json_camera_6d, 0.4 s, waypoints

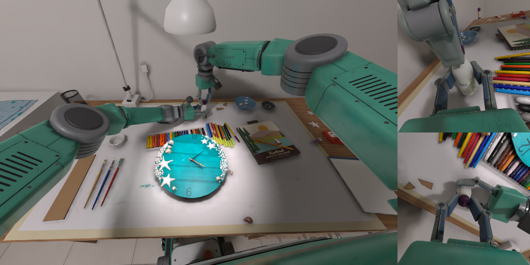R 28 -157 668, 0 67 74, -89 34 -30, 24. L 38 -122 709, 88 -16 45, 43 67 -60, 27. Base. Head -10 48. Camera 496, 0 -67 -74
{"right": {"position": [0.028, -0.157, 0.668], "rotation": [0.450, 0.662, -0.599, -0.893, 0.335, -0.300], "gripper": 0.024}, "left": {"position": [0.038, -0.122, 0.709], "rotation": [0.204, -0.724, -0.659, 0.431, 0.671, -0.604], "gripper": 0.027}, "base": [0.000, 0.000, 0.000], "head": [-0.171, 0.832]}

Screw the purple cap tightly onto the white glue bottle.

{"right": {"position": [0.028, -0.157, 0.667], "rotation": [0.451, 0.662, -0.599, -0.893, 0.337, -0.300], "gripper": 0.000}, "left": {"position": [0.039, -0.121, 0.709], "rotation": [0.194, -0.731, -0.655, 0.435, 0.662, -0.610], "gripper": 0.000}, "base": [0.000, 0.000, 0.000], "head": [-0.171, 0.832]}
